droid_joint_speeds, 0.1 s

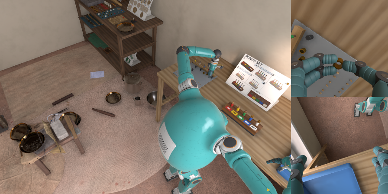R joints 121 121 -97 132 -71 93 125, 277 -403 238, 0 0 -100, 0 100 0, 126, tips 0 -75 146, 12 74 147, -12 74 147. L joints 67 96 -65 92 -80 77 -116, 430 506 109, 0 0 -100, -62 -78 0, 8, tips 0 13 129, 12 -12 131, -12 -12 131. Torso joints 470. Base. Camera -531 -545 1306, 22 63 -75, 95 -32 0

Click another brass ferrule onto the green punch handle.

[0.01, 0.02, 0.01, 0.00, 0.01, 0.01, -0.01, 0.00, 0.000, 0.000, 0.000, 0.000, 0.000, 0.000, 0.000, 0.000, 0.000, 0.63, -0.18, -0.32, 0.31, 0.16, 0.22, 0.56, 1.00, 0.000, 0.000, 0.000, 0.000, 0.000, 0.000, 0.000, 0.000, 0.000, -0.003, 0.000, 0.000, 0.00]
